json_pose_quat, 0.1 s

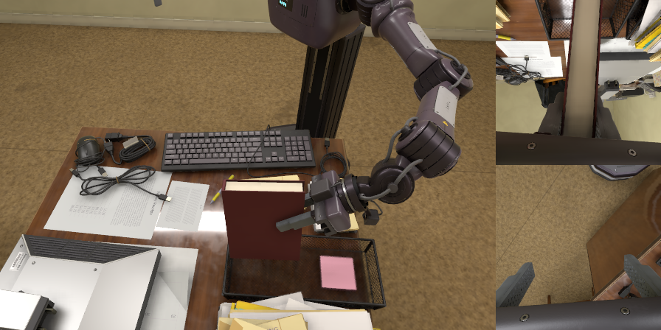R 443 -318 310, 0 0 -100, 0 100 0, 110. L 635 464 202, 64 -54 -55, 71 69 13, 30. Camera 932 691 790, -43 -48 -76, -75 66 1
{"right": {"position": [0.443, -0.318, 0.310], "rotation": [0.001, 0.000, -1.000, 0.001], "gripper": 0.110}, "left": {"position": [0.635, 0.464, 0.202], "rotation": [0.459, 0.369, 0.798, -0.128], "gripper": 0.030}}

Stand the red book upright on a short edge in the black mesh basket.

{"right": {"position": [0.442, -0.318, 0.310], "rotation": [0.001, 0.000, -1.000, 0.000]}, "left": {"position": [0.624, 0.497, 0.193], "rotation": [0.480, 0.316, 0.803, -0.160], "gripper": 0.000}}
